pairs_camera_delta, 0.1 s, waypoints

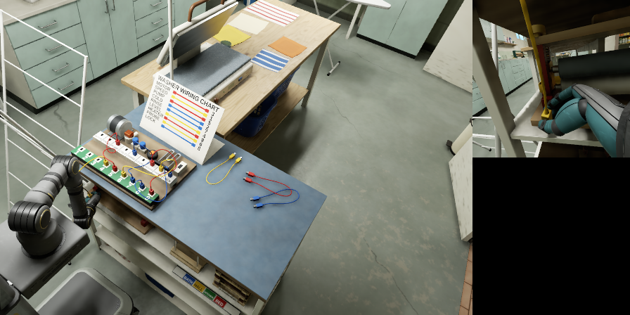R -742 194 1715, -61 -15 78, 70 -56 44, 16, tips 13 24 105, 18 52 106, 4 54 106. Base. Camera 2156, 12 -67 -73

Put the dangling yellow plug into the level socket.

grip=-16 thumb thumb_x=+0 thumb_y=+2 thumb_z=-1 index index_x=-1 index_y=-5 index_z=-2 middle middle_x=+0 middle_y=-4 middle_z=-1 | base forward=+0 left=+0 turn_left=+0.0
